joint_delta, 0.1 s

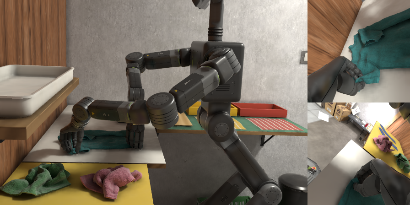R joints 83 15 -114 104 72 -33 5, 320 84 816, 0 -4 -100, -1 100 -4, 4, tips 15 37 125, 21 59 126, 4 52 126, -13 48 122, -28 51 110. L joints 58 33 -64 68 80 -52 -31, 580 154 816, 1 0 -100, -58 81 -1, 6, tips 15 -34 124, 21 -55 125, 4 -55 125, -13 -53 122, -28 -53 110. Torso joints 313. Base. Camera 391 1409 1283, -9 -97 -20, -100 8 5

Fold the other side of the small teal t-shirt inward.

R498500497497499498500496t500506500i500493499m500495499r500499500l500499500 L499499499498499499500494t500495500i500505500m500504501r500505500l501503500 B500500500
